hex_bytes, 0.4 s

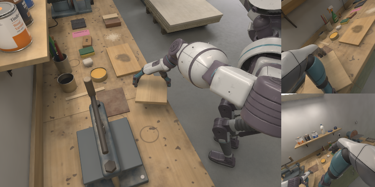R 271 259 1041, -36 67 -65, -90 -8 42, 119, tips 21 -14 152, 30 130 154, 6 130 155. L 37 731 699, -3 100 -4, 99 2 -11, 119, tips 23 26 145, 30 -139 148, 6 -139 150. Camera 1708, -2 75 66, 100 3 0

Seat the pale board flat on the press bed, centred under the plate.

8018008028018007FF00080080080080080080080080080069789E70B828810B010007F0808808800800800800800800
